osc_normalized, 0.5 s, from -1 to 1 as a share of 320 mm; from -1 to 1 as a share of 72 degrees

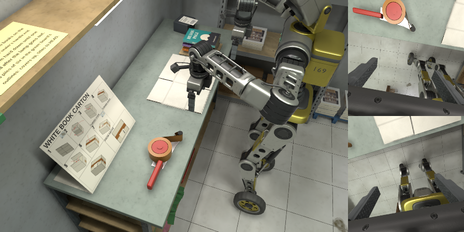R 274 55 362, 0 0 -100, 0 -100 0, 110. L 337 390 348, 1 -5 -100, 0 -100 5, 110. Base. Camera 128 1109 1082, 26 -61 -75, -92 -39 0

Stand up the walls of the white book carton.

[0.000, 0.000, 0.000, 0.000, 0.000, 0.000, -1.00, 0.042, 0.059, -0.138, -0.125, -0.034, -0.036, -1.00, 0.000, 0.000, 0.000]
